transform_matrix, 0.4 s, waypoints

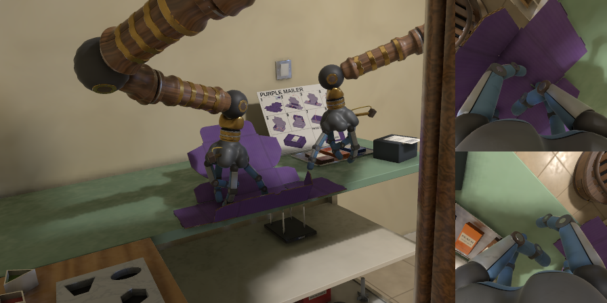R 646 -305 911, -3 -17 -99, 5 98 -17, 86, tips 0 34 122, 27 0 179, 0 140 161, -27 0 179. L 613 178 878, 2 21 -98, 6 98 21, 85, tips 0 -35 122, 28 0 179, -1 -139 161, -28 0 179. Base. Camera -370 563 1299, 89 -38 -25, -41 -91 -9
right matrix: -0.999 0.046 -0.025 0.646 0.049 0.985 -0.166 -0.305 0.017 -0.167 -0.986 0.911; gripper: 0.086; thumb: 0.000 0.034 0.122; index: 0.027 0.000 0.179; middle: 0.000 0.140 0.161; ring: -0.027 0.000 0.179
left matrix: -0.998 0.059 0.016 0.613 0.061 0.976 0.209 0.178 -0.004 0.209 -0.978 0.878; gripper: 0.085; thumb: 0.000 -0.035 0.122; index: 0.028 0.000 0.179; middle: -0.001 -0.139 0.161; ring: -0.028 0.000 0.179
base: 0.000 0.000 0.000

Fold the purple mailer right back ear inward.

right matrix: -0.999 -0.046 0.002 0.727 -0.045 0.987 -0.157 -0.293 0.005 -0.157 -0.988 0.894; gripper: 0.087; thumb: 0.000 0.033 0.121; middle: -0.001 0.139 0.161
left matrix: -0.998 0.056 0.017 0.613 0.059 0.962 0.265 0.182 -0.001 0.265 -0.964 0.873; gripper: 0.070; middle: 0.002 -0.136 0.164
